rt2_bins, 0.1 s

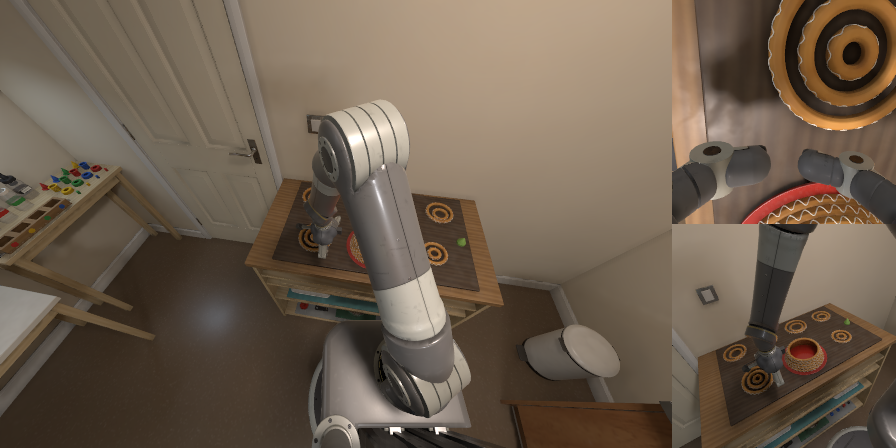R 514 194 84, 15 -3 -99, 97 -17 15, 18, tips 0 -21 158, 30 125 157, 0 20 160, -30 124 157. Base. Camera 15 156 872, 61 0 -79, 0 -100 0

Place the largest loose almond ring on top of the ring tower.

0 131 140 124 129 129 129 226 128 128 128 128 128 128 128 128 128 128 128 128 128 128 128
